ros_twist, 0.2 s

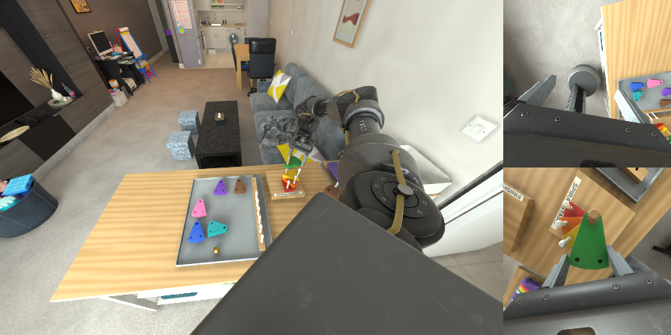R 403 -682 156, -2 18 -98, 99 13 0, 67. L 450 299 430, 0 0 -100, 44 -90 0, 110. Base. Head -45 45. Camera 108 -57 755, 50 -50 -71, -71 -71 0

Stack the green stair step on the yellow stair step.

right_twist: {linear: {x: 0.002, y: 0.003, z: -0.068}, angular: {x: 0.00, y: 0.00, z: 0.00}}
right_gripper: {position: 0.051}
left_twist: {linear: {x: 0.000, y: 0.000, z: 0.000}, angular: {x: 0.00, y: 0.00, z: 0.00}}
left_gripper: {position: 0.110}
cmd_vel: {linear: {x: 0.000, y: 0.000}, angular: {z: 0.00}}
head: {pan: 0.00, tilt: 0.00}
